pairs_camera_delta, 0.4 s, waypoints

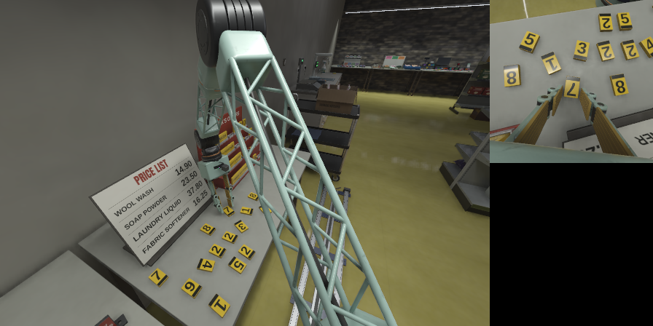R -95 203 920, 21 93 31, -74 35 -57, 48. Base. Head -23 32. Camera 689, 0 -85 -53

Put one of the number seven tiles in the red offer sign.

position x=+0 y=+0 z=+0 rotation rx=+0.1 ry=+0.0 rz=+0.0 grip=-12
